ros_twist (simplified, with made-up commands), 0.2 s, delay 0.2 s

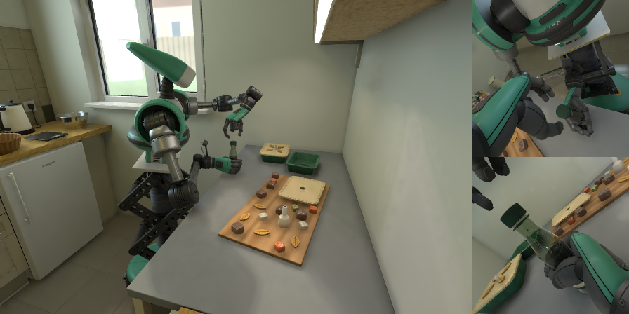R 392 -1 60, 84 52 -15, 53 -85 4, 0, tips 14 41 121, 17 52 123, 4 48 122, -12 47 120, -29 61 109. L 358 -25 214, 0 0 -100, 92 38 0, 50, tips 15 -14 124, 24 -79 125, 6 -79 125, -10 -40 66, -22 -40 59. Base. Camera 255 -1169 540, 9 93 -36, 100 -10 0

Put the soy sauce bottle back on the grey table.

right_twist: {linear: {x: 0.000, y: 0.000, z: 0.000}, angular: {x: 0.00, y: 0.00, z: 0.00}}
right_gripper: {position: 0.000}
right_thumb: {thumb_x: 0.000, thumb_y: 0.000, thumb_z: 0.000}
right_index: {index_x: 0.000, index_y: 0.000, index_z: 0.000}
right_middle: {middle_x: 0.000, middle_y: 0.000, middle_z: 0.000}
right_ring: {ring_x: 0.000, ring_y: 0.000, ring_z: 0.000}
right_little: {little_x: 0.000, little_y: 0.000, little_z: 0.000}
left_twist: {linear: {x: 0.000, y: 0.000, z: 0.000}, angular: {x: 0.00, y: 0.00, z: 0.00}}
left_gripper: {position: 0.050}
left_thumb: {thumb_x: 0.000, thumb_y: 0.000, thumb_z: 0.000}
left_index: {index_x: 0.000, index_y: 0.000, index_z: 0.000}
left_middle: {middle_x: 0.000, middle_y: 0.000, middle_z: 0.000}
left_ring: {ring_x: 0.000, ring_y: 0.000, ring_z: 0.000}
left_little: {little_x: 0.000, little_y: 0.000, little_z: 0.000}
cmd_vel: {linear: {x: 0.000, y: 0.000}, angular: {z: 0.00}}
